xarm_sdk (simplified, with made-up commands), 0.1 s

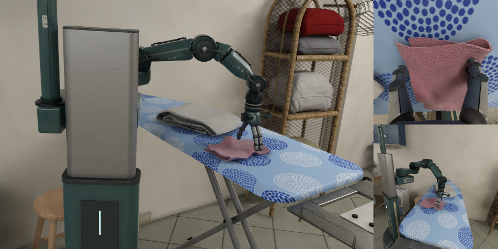R 173 -508 922, 1 1 -100, -92 -40 -1, 106, tips 0 -63 122, 10 62 123, -10 62 123. Camera -1167 -163 1385, 95 -8 -29, -6 -100 6
arm.set_servo_cartesian([173.0, -507.9, 921.6, -179.1, 0.2, -66.3])
arm.set_gripper_position(850)
arm.move_thumb(0.0, -63.5, 122.3)
arm.move_index(9.7, 62.5, 123.1)
arm.move_middle(-9.7, 62.0, 123.2)

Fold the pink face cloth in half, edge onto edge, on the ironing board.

arm.set_servo_cartesian([175.4, -506.2, 921.0, -178.9, 0.2, -66.3])
arm.move_thumb(0.0, -64.1, 122.1)
arm.move_index(9.7, 59.3, 124.4)
arm.move_middle(-9.7, 60.2, 123.9)
